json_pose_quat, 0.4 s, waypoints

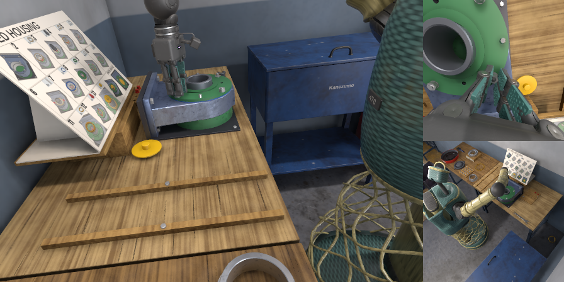R 689 -139 987, 1 0 -100, 25 97 0, 13. Base. Camera 481 559 1266, 14 -82 -55, -99 -11 -9
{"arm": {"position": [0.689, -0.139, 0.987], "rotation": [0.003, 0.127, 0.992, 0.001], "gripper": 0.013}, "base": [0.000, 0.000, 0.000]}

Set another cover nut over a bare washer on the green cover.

{"arm": {"position": [0.690, -0.138, 0.985], "rotation": [0.003, 0.206, 0.979, 0.001], "gripper": 0.023}}
